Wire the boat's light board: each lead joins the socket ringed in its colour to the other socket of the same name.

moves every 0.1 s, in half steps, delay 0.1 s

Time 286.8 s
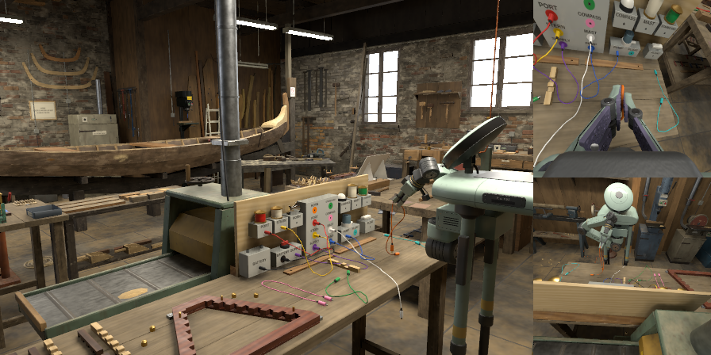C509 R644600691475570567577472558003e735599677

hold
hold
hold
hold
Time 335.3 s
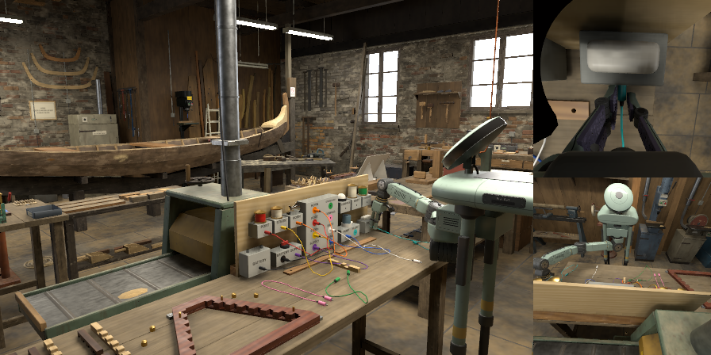C509 R649658801483597518571500571019e696621711

R499490498500500500526
R502474496
R515464484500502500500
R532466467500504500500e548482482
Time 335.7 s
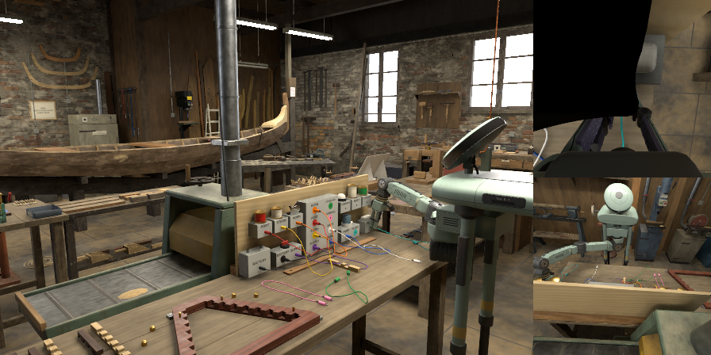C509 R649655801483597518571500571030e697619710

R555476442500510500500e588488464
R577488418498518501500e613500447
R598496397497528500500e629510426
R612494382497538500500e633508403
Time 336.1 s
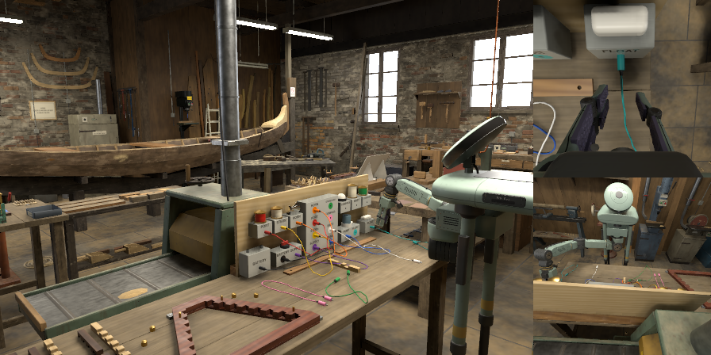C509 R659651790484597519576500565045e713618703

R614498375497542500500e624506390
R610506379497542500500e604510391
R588520400496536501500e578516406
R560532432496528501500e550518433
